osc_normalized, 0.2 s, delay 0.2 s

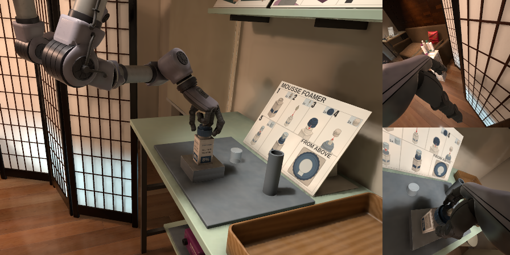R 252 -332 165, 0 1 -100, 24 -97 -1, 54, tips 15 13 124, 24 81 125, 5 82 125, -11 40 65, -27 38 59. L 410 416 344, 34 7 -94, 21 -98 0, 96, tips 15 12 123, 26 -105 124, 5 -106 125, -16 -106 122, -40 -102 103. Base. Camera -509 -739 495, 80 48 -36, 53 -84 6

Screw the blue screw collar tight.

[0.001, -0.004, 0.000, -0.001, 0.000, 0.373, -0.12, 0.000, 0.000, 0.000, 0.000, 0.000, 0.000, 0.000, 0.000, 0.000, 0.000, 0.000, 0.000, 0.000, 0.000, 0.000, 0.000, 0.000, 0.000, 0.000, 0.000, 0.000, -1.00, 0.000, 0.000, 0.000, 0.000, 0.000, 0.000, 0.000, 0.000, 0.000, 0.000, 0.000, 0.000, 0.000, 0.000, 0.000, 0.000, 0.000, 0.000]
